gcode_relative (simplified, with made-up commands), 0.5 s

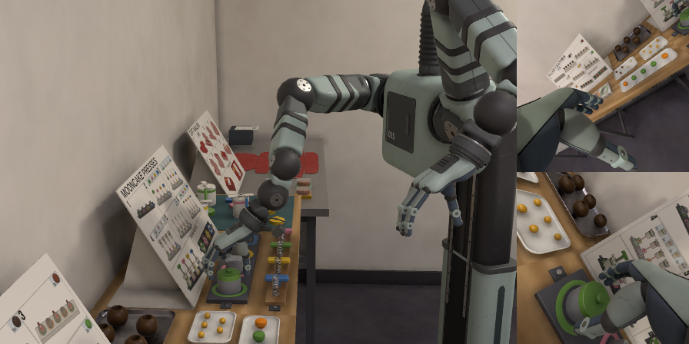R 562 63 40, 5 -1 -100, 100 -7 5, 67, tips 12 -2 104, 20 78 105, 5 78 105, -8 35 51. L 307 471 273, 0 0 -100, -100 0 0, 81, tips 13 10 103, 18 -89 104, 3 -89 105, -11 -90 102. Base. Camera 805 1329 625, -23 -94 -26, -97 25 -2

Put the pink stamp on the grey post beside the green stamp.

T1 G91 G1 X-1.4 Y-7.1 Z18.2 A0.0 B0.0 C0.0 S68.5
T1 M100 (thumb) 0.1 4.2 0.6
T1 M100 (index) 0.0 -1.6 0.0
T1 M100 (middle) 0.0 -1.2 0.1
T1 M100 (ring) 0.1 -0.6 2.1
